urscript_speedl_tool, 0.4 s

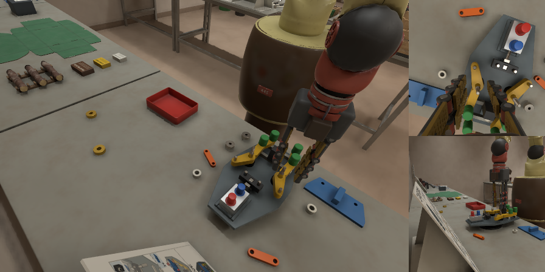R 220 370 296, 0 100 -1, -92 0 38, 38. Base. Camera 504, 6 70 71, 100 -8 0

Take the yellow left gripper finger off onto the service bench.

speedl(in_tool([0.000, 0.001, 0.010, 0.00, 0.00, 0.00]), a=5)
rq_move(182)
set_base([0.000, 0.000, 0.000])
